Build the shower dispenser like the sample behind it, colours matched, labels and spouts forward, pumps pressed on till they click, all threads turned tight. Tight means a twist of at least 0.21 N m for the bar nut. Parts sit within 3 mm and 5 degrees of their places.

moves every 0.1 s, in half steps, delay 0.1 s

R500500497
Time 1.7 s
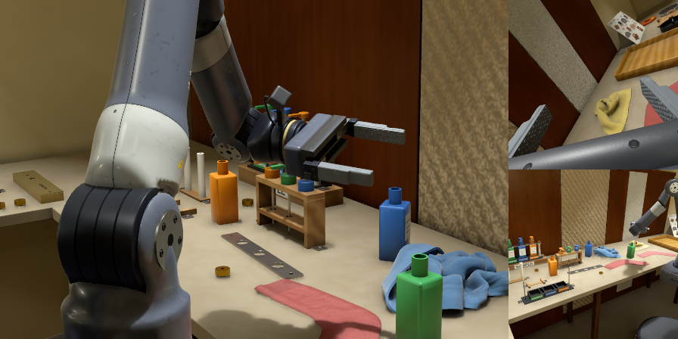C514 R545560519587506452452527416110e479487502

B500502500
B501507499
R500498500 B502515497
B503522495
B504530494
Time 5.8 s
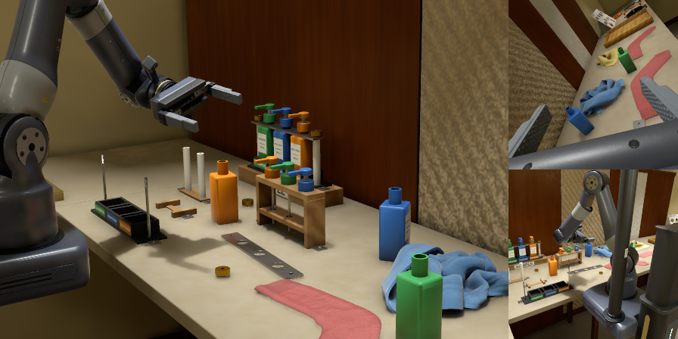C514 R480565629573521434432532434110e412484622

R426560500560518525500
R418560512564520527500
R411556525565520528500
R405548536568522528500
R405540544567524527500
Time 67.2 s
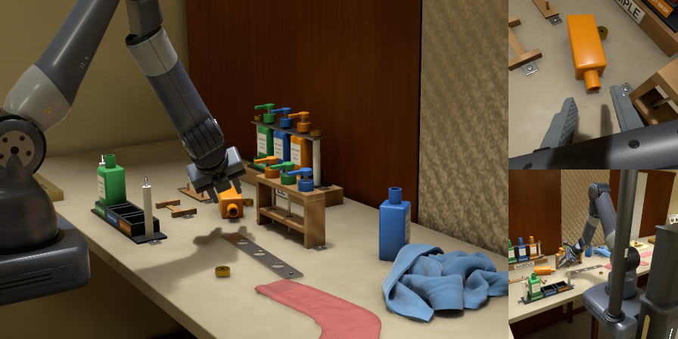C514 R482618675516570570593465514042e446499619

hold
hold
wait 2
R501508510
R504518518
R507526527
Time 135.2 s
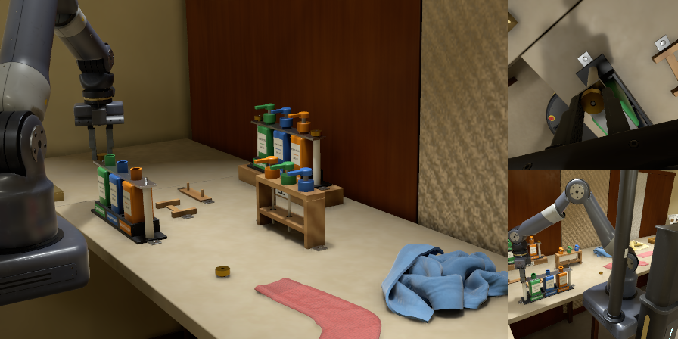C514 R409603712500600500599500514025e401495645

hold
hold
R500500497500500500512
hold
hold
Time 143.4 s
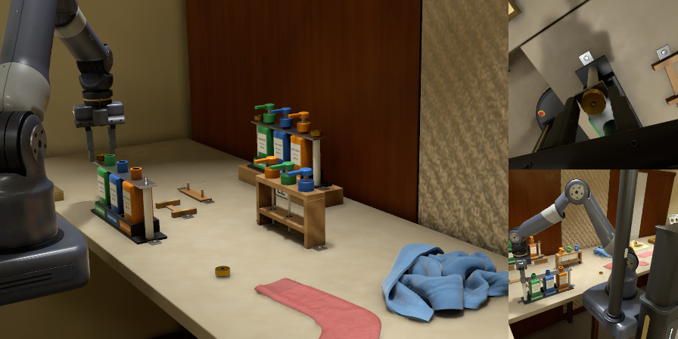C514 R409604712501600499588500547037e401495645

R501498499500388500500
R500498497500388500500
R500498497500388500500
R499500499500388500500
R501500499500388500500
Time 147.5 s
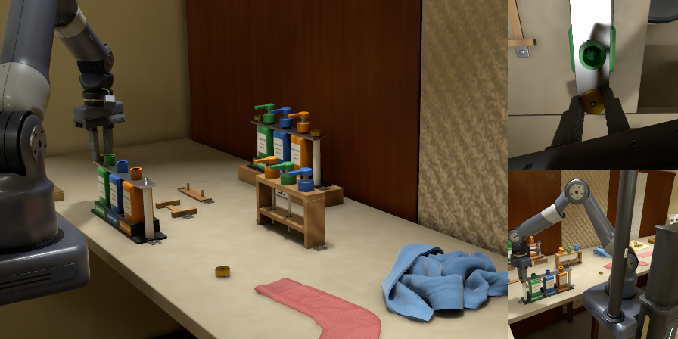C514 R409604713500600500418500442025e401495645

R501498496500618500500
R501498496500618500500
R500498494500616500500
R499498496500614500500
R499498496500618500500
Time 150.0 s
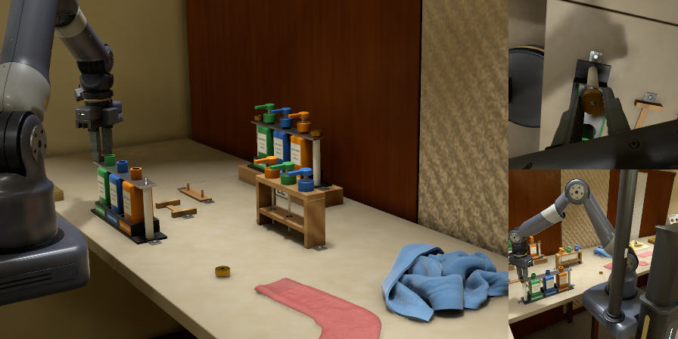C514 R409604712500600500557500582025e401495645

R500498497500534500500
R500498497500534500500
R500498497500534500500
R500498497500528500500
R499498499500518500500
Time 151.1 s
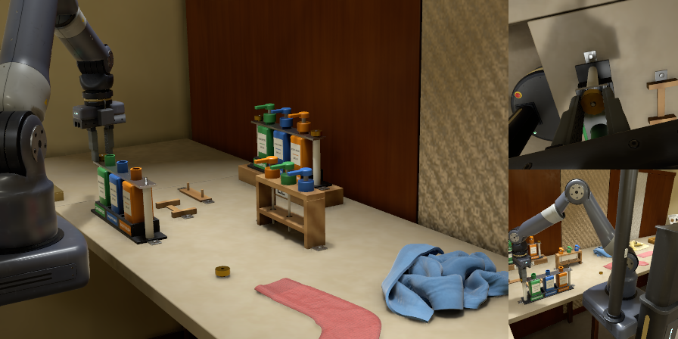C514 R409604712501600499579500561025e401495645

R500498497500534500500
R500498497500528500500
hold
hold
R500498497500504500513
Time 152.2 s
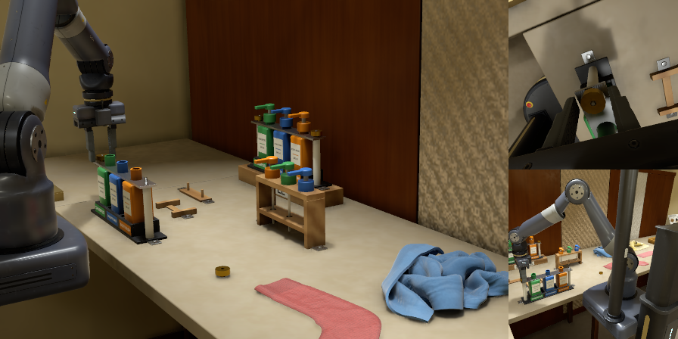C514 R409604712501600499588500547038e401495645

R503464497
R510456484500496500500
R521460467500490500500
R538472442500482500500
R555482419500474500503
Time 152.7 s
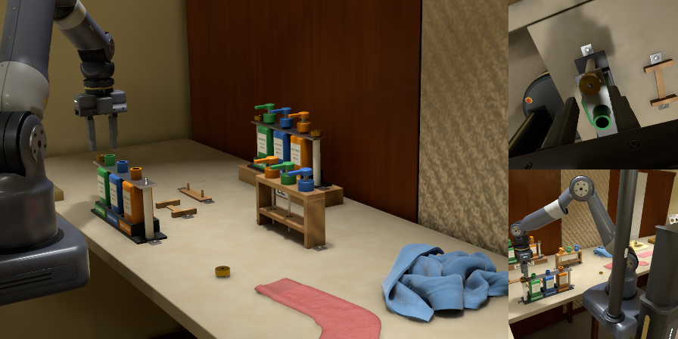C514 R412595708501600499586500552038e402489636

R567490403500468500500
R572496396500466500500
R569500396500466500500
R569500396500468500500
R570498398499468499500
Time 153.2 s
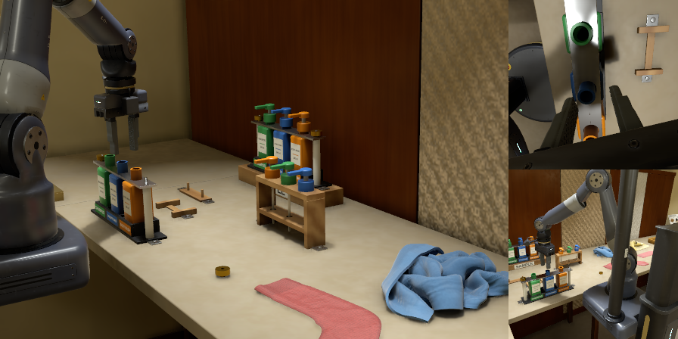C514 R430594682500600500567500575041e406482619

R572498396499466499503
R572500396499466499500
R572500396500466500500
R572504396500466500500
R570512398499468499500
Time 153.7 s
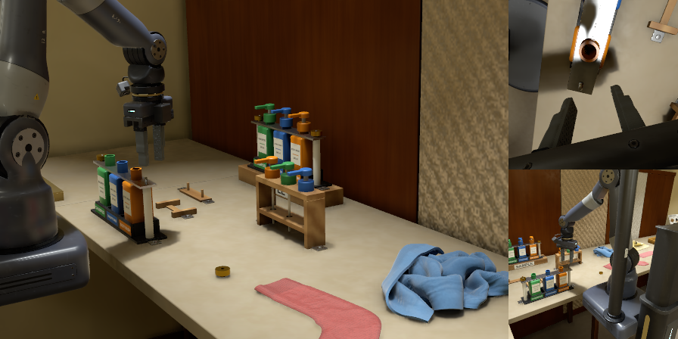C514 R449594654500600500540500592044e408479605

R570524398499468499500
R572534399499466499500
R569546405499468499500
R566554408499470499500
R565558406499470499500
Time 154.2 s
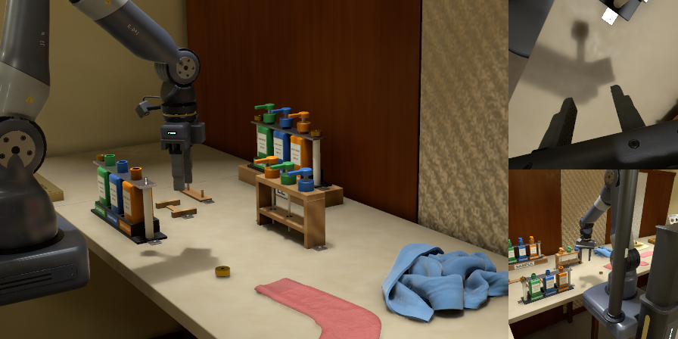C514 R467603628499600501511500599044e420481602

R563558411499472499503
R558554419499474499500
R552548428499476499500
R539536446499482499500
R525522466499488499500
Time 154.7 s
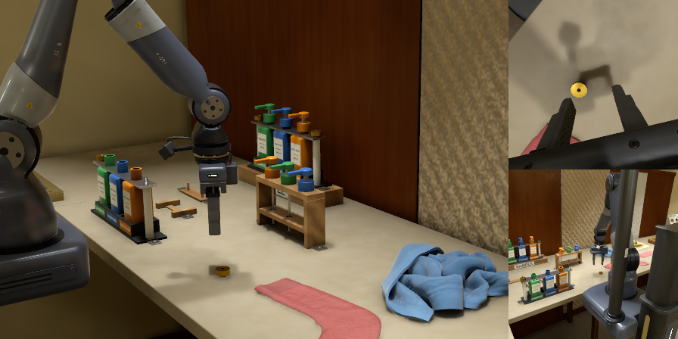C514 R482617606499600501487499599047e438488597

R511510483
hold
hold
hold
hold
hold
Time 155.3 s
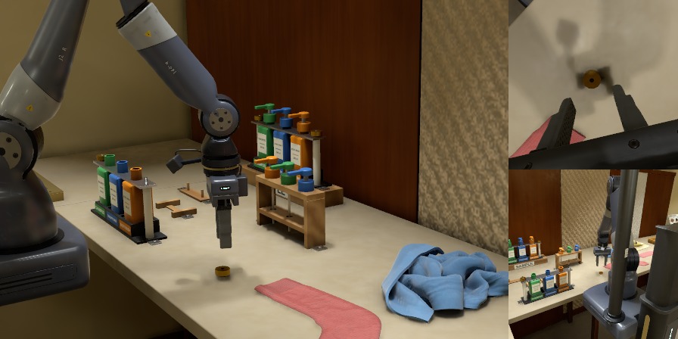C514 R484619603500600500483500599047e439489596

R499500501
hold
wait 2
R497508500500494500500
R496518499500488500500
R494532497500482500500
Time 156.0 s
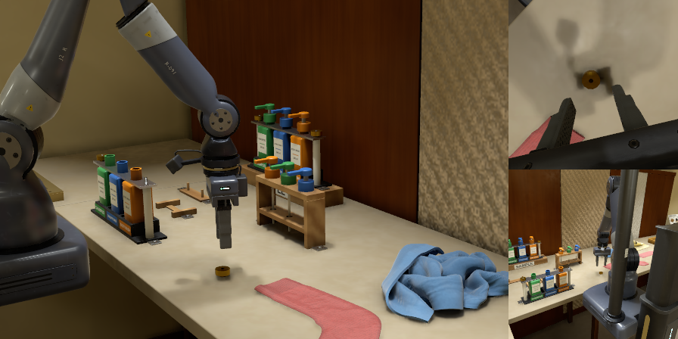C514 R484620604500600500481500598047e441490597

R494544497500478500500
R494548497500484500500
R497544497500490500500
R499536499
R500524500
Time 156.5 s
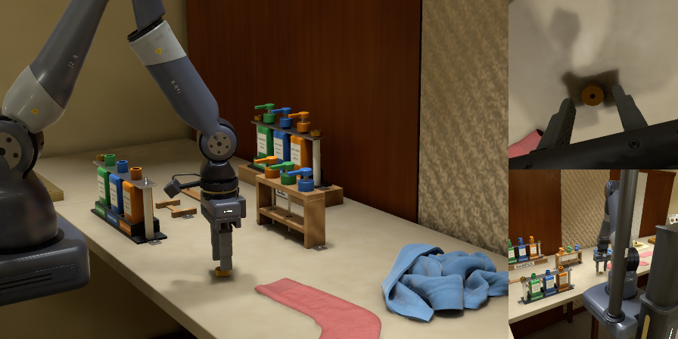C514 R483632603499600500467500594047e450496598

R499512499
hold
hold
hold
R500498500500500500460
R500500500500500500460
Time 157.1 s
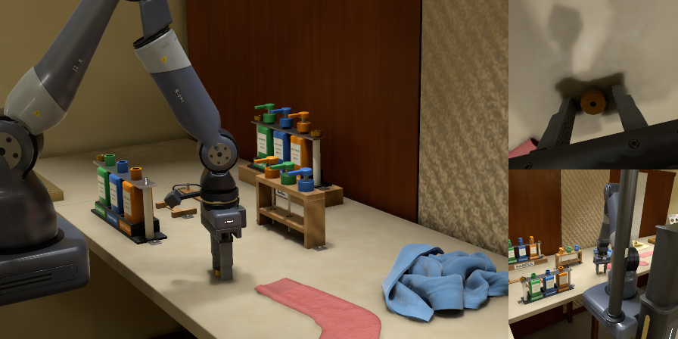C514 R483634603499600500467500594047e451497598

R500500500499500499460
R497500500500500500463
R497498500
hold
R500490500
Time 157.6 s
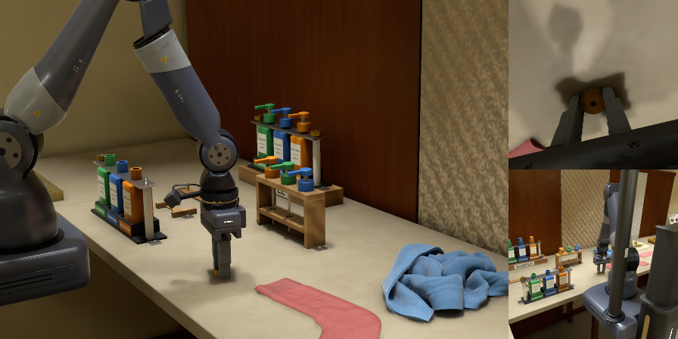C514 R483634603499600500467500594026e451497598

R500474500
R494458506499496499500
R486446517499490499500
R472442537500480500500
R454442558501468501500
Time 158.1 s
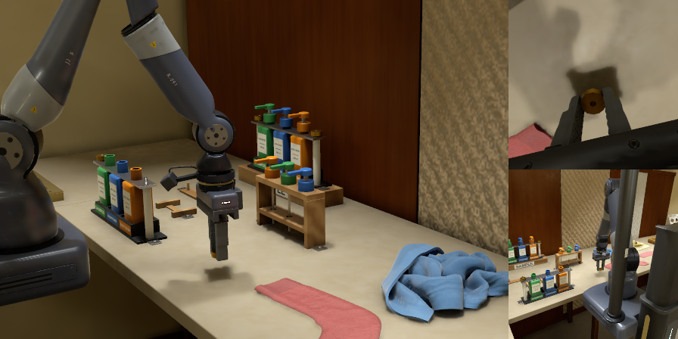C514 R480623607500600499460501592026e441490599

R440446575501458501500
R435448582500452500500
R435452585500452500500
R434452587501452501500
R433450588501450501500
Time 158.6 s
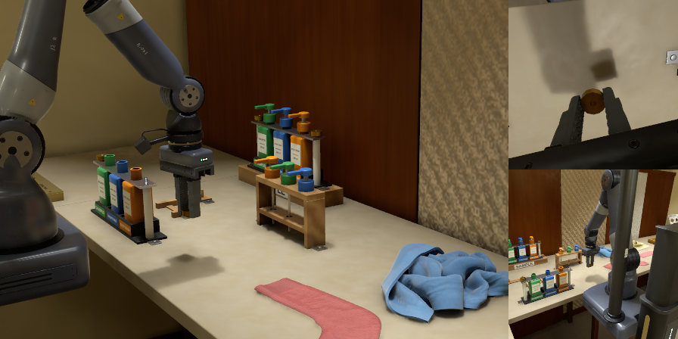C514 R463609629501600499426501567026e421482605

R433450588501450501500
R435452585501452501500
R437454584501452501500
R444464574501458501500
R455478560500466503500
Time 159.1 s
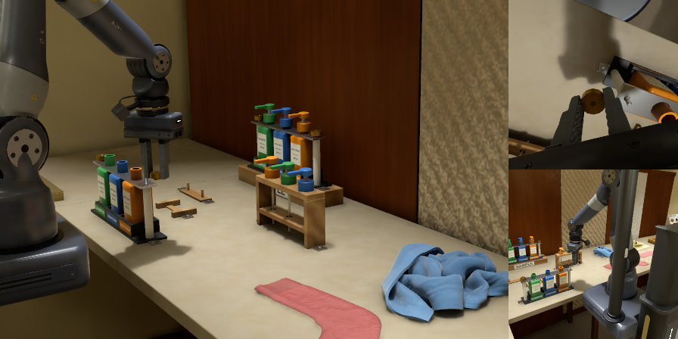C514 R446597651501600499404501529026e407479606

R471494541500478503500
R485510521500488500500
R494516506
hold
hold
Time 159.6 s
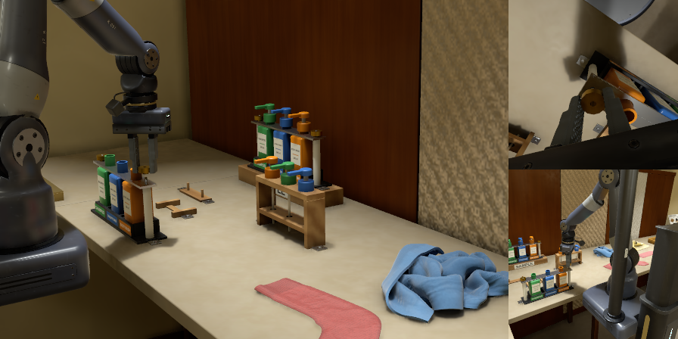C514 R442598657500600499402501518026e408479609

hold
hold
R501500499
R503500497
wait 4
R500506497
R499510499
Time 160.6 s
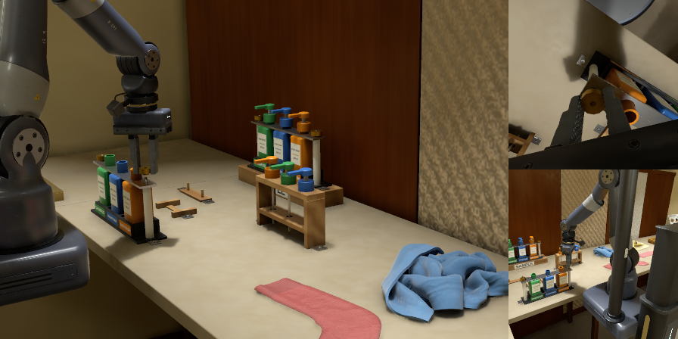C514 R442599657500600499402501519026e408480610

R499512499
R500510497
R501510499
R501510499
R499508499
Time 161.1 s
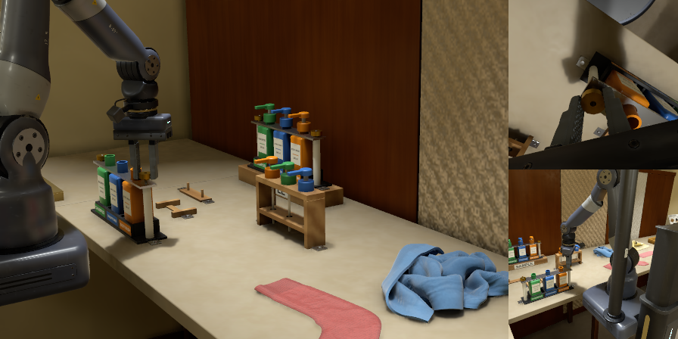C514 R442602657500600499402501519026e410480612

R500508497
hold
R500498497
hold
hold
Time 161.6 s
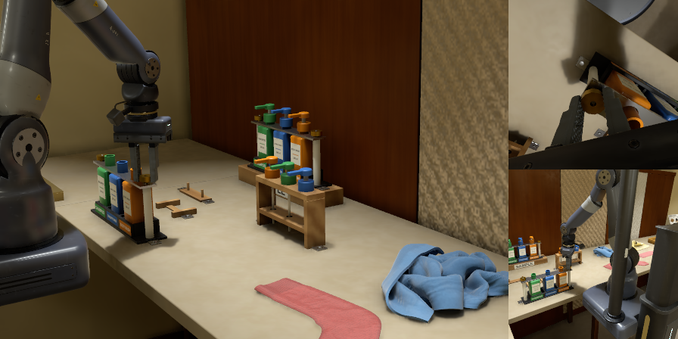C514 R442603657500600499402500519025e410480612

hold
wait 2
R500498497500524500500
R500498497500552500500
R500498497500578500500
R500498497501598499500
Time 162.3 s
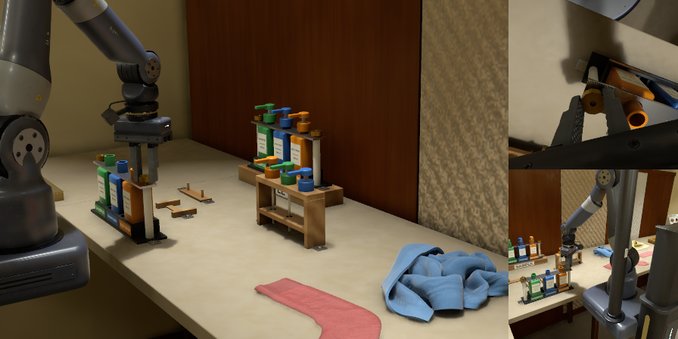C514 R442603657500600499414501551025e410480612

R501500499501608499500
R500500497500610500500
R500500497500612500500
R500500497500612500500
R500500497500610500500
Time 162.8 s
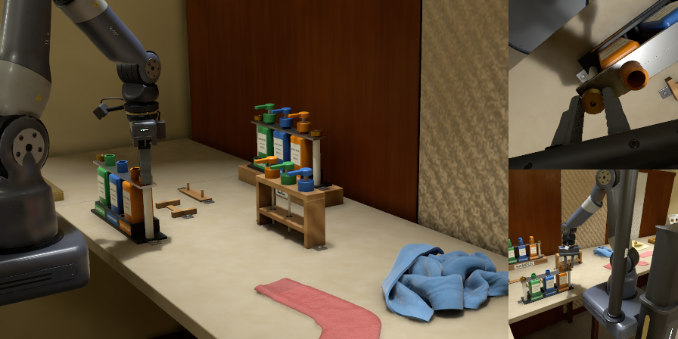C514 R442603657500600499498501600025e410480612

R500500497499610499500
R501500499499610499500
R501500499500608500500
R501500499500610500500
R501500499499610499500
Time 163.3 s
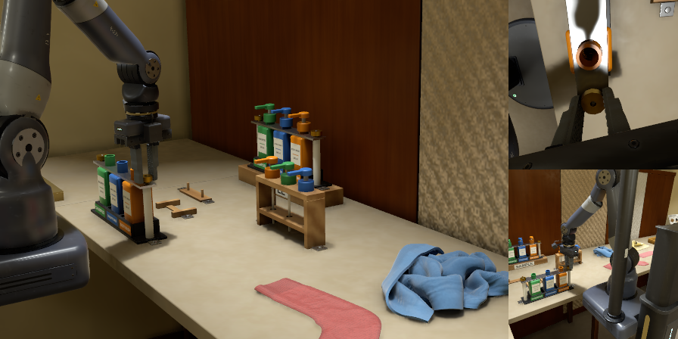C514 R442603657500600499589501545025e410480612

R501500499499610499500
R501500499501608499500
R501500499501590499500
R501500499500568500500
R501500499500538500500
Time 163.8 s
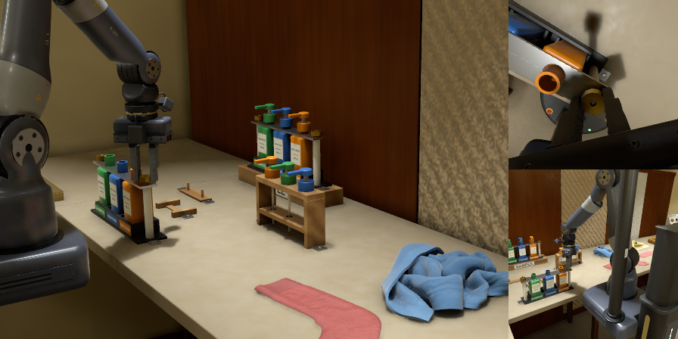C514 R442603657500600499595500470025e410480612

hold
hold
R501500499499500499512
hold
hold
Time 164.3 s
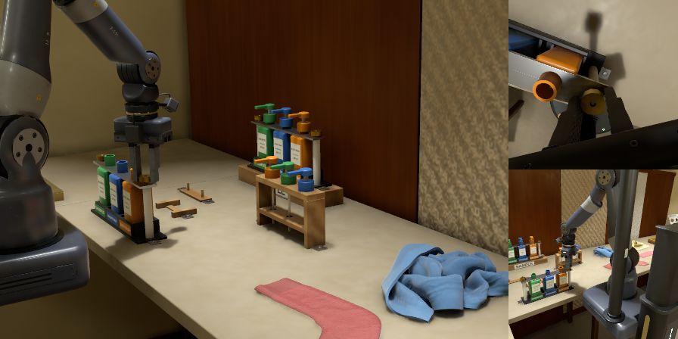C514 R442603657500600499593499464037e410481612

hold
R499498499501494501500
R499498499501474501500
R500500497500448500500
R500500497500418500500
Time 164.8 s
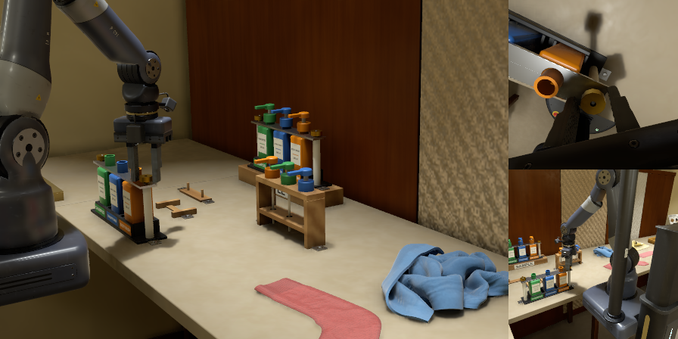C514 R442603657500600499599500484037e410480612

R499500499500398500500
R500498500500390500500
R501498499500390500500
R501500499500388500500
R500500497500386500500
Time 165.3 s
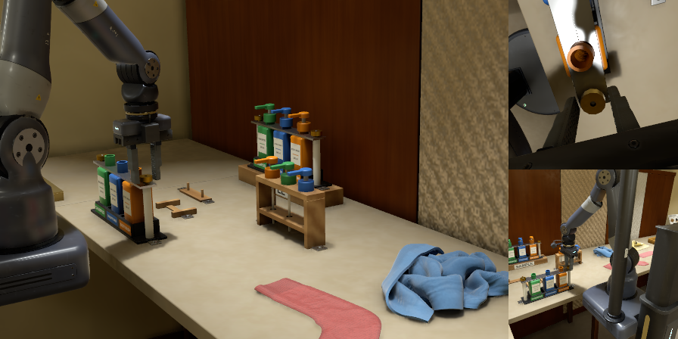C514 R442603657501600499567500574037e410480612

R499500499499388501500
R501498499499388501500
R501498499501388501500
R500500497501388501500
R499500499500386500500
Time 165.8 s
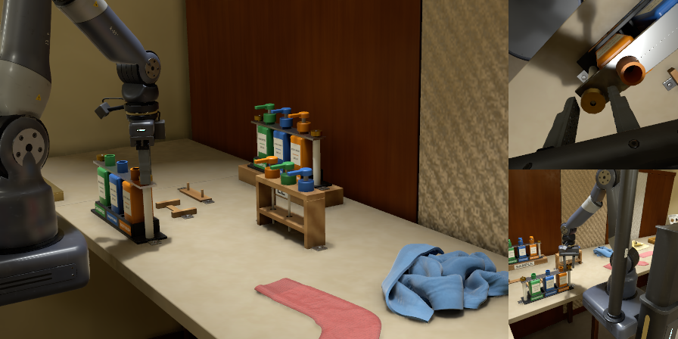C514 R442603657500600499469501595037e410480612

R500500500500388500500
R500498500499388501500
R500498497499386501500
R500500497500388500500
R500500497500388500500
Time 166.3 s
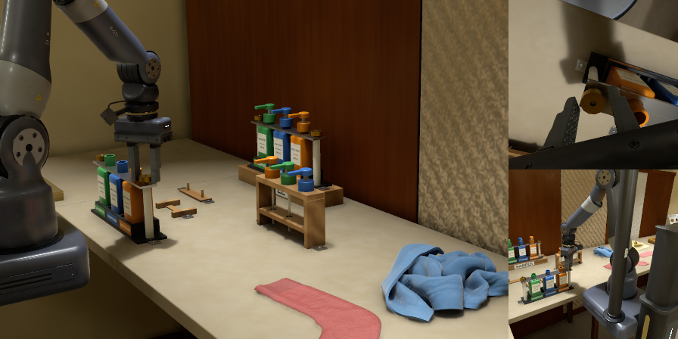C514 R442603657500600499402500520037e410480612

R500500500500388500500
R500498500500386500500
R501498499500388500500
R500500497500388500500
R500500497500386500500
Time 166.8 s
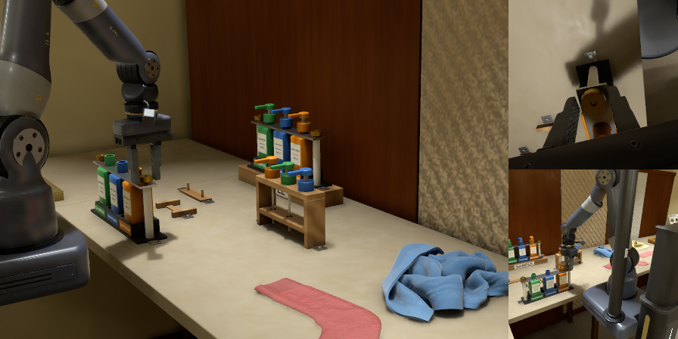C514 R442603657500600499433500426037e410480612

R500500497499386501500
R500498500499388501500
R500498500500392500500
R500500497500408500500
R500500497500432500463
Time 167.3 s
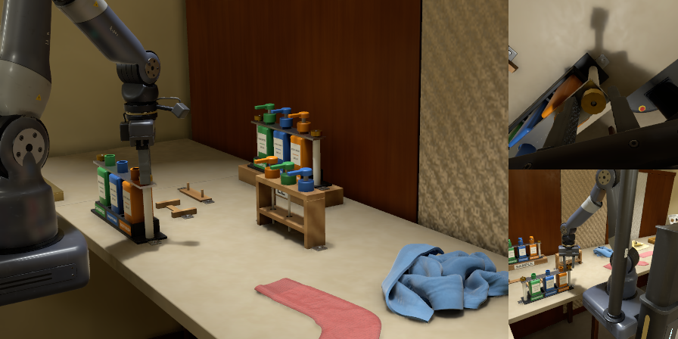C514 R442603657501600499526499403037e410480612

R501500499501462501500
hold
hold
hold
hold
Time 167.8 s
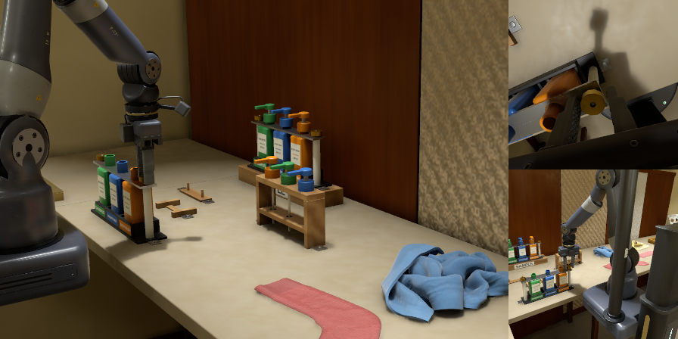C514 R442603657500600499541499409026e410480612

hold
hold
R500498497500504500500
R500498497500526500500
R500498497500552500500
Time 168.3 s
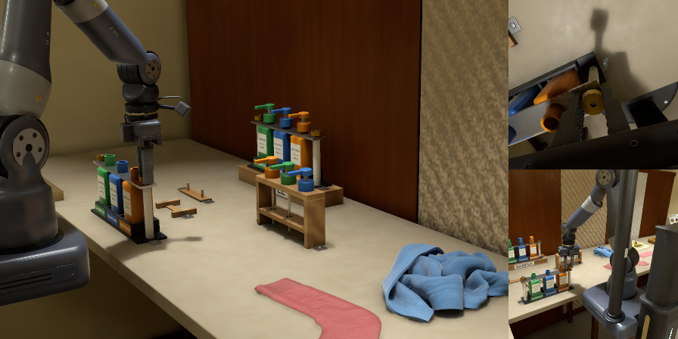C514 R442603657500600499534499406025e410480612

R500498497500580500500
R499498499499600499500
R499498499499612499500
R499498499500612500500
R499498499500614500500
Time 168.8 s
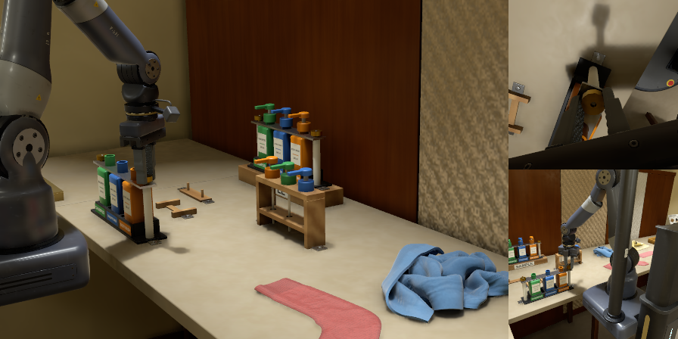C514 R442603657500600499447499415025e410480612

R499500499500614500500
R500500500500614500500
R500500500500614500500
R500500500500612500500
R500500500500612500500
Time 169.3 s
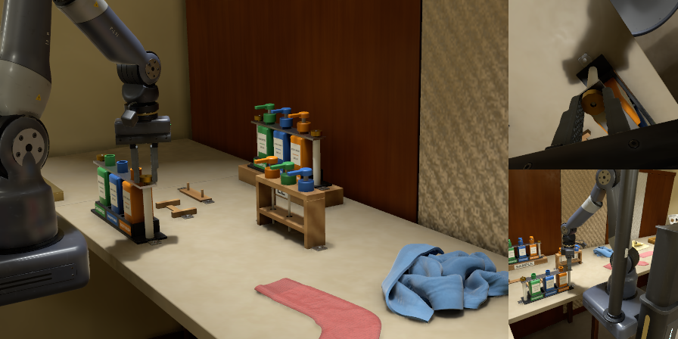C514 R442603657500600499400500504025e410480612

R500500500499612499500
R501500499499614499500
R501500499501614499500
R501500499501612499500
R501500499499612499500
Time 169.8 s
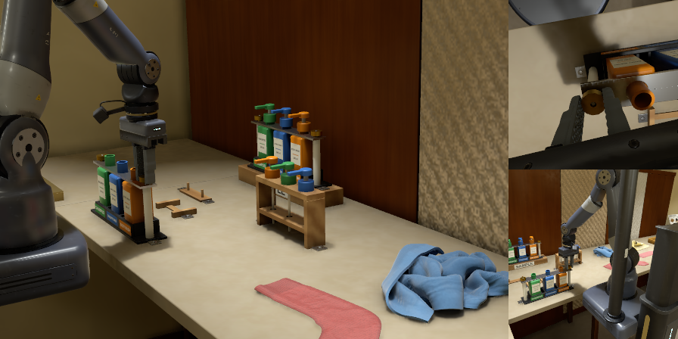C514 R442603657500600499454501589025e410480612

R501500499499614499500
R501500499500616497500
R501500499499612499500
R501500499499614499500
R501500499499614499500
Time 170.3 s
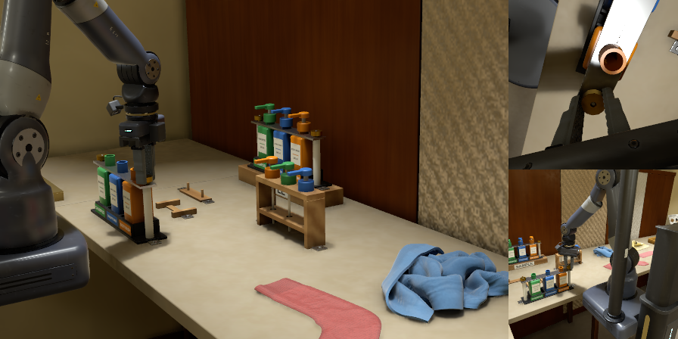C514 R442603657500600499554501584025e410480612

R501500499499614499500
R501500499499614499500
R500500497499614499500
R500500497499608499500
R500500497500590500500
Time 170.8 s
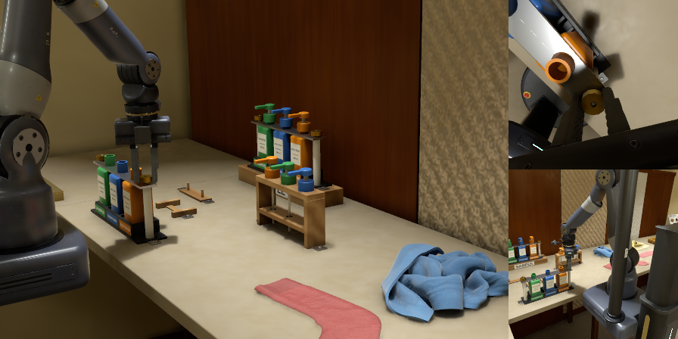C514 R442603657500600499600500495025e410481612

R500500497500568500500
R500500497499538499500
hold
hold
hold
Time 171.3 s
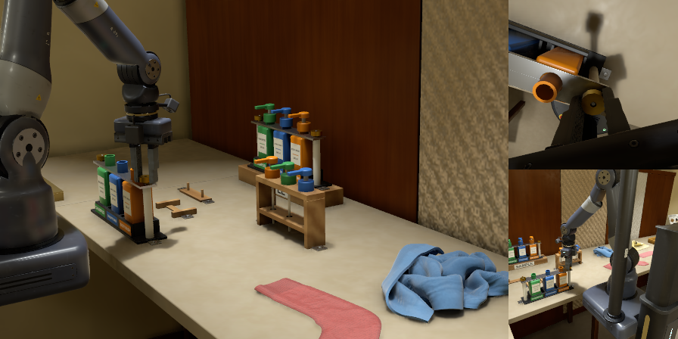C514 R442603657500600499593500464025e410481612

R500500497500500500512
hold
hold
hold
R501498499499486499500
R501498499500462500500
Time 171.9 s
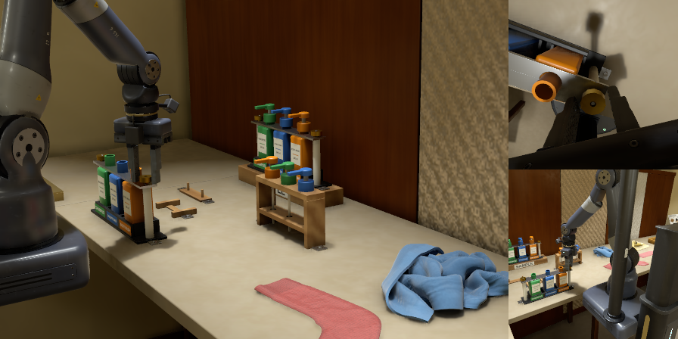C514 R442603657500600499594500465037e410481612

R500500500500434500500
R499500499500408500500
R499498499500392500500
R501498499500388500500
R501500499500388500500
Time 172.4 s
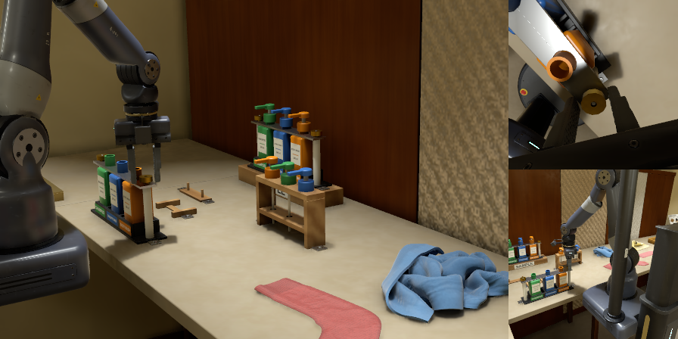C514 R442603657501600499592500539037e410480612

R500500497500388503500
R500500497499386501500
R501498499500386500500
R500498500500388500500
R499500499500388500500
